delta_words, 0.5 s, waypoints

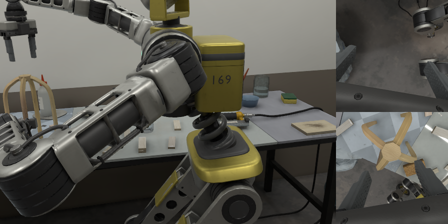R -512 187 1165, 0 100 0, 60 0 80, 70. L -321 440 747, 12 87 48, 97 0 -25, 110. Base. Camera 539, -1 33 94, 100 2 0

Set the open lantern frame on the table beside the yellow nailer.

R left 7 down 76 away 7 ccw 1 L right 0 B500500500
